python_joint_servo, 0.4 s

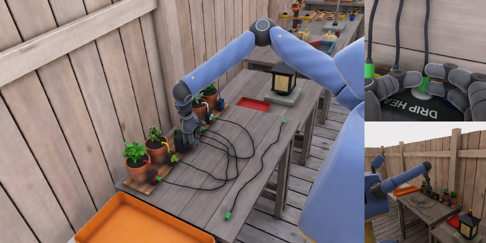R joints 114 5 -122 89 -73 22 62, 797 30 902, 1 -20 -98, -29 94 -19, 3, tips 0 -15 159, 15 8 161, -15 12 161. Torso joints 609. Base. Camera -112 859 1913, 62 -52 -58, -70 -71 -12
arm.servo_j([1.982, 0.082, -2.122, 1.547, -1.278, 0.378, 1.077])
arm.gripper.move(0.003)
arm.move_thumb(0.000, -0.015, 0.159)
arm.move_index(0.015, 0.008, 0.161)
arm.move_middle(-0.015, 0.012, 0.161)
torso.move(0.609)
base.move(0.000, 0.000, 0.000)

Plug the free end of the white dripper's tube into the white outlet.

arm.servo_j([1.982, 0.080, -2.122, 1.545, -1.278, 0.378, 1.073])
arm.gripper.move(0.017)
arm.move_thumb(0.000, -0.025, 0.158)
arm.move_index(0.015, 0.024, 0.159)
arm.move_middle(-0.015, 0.024, 0.159)
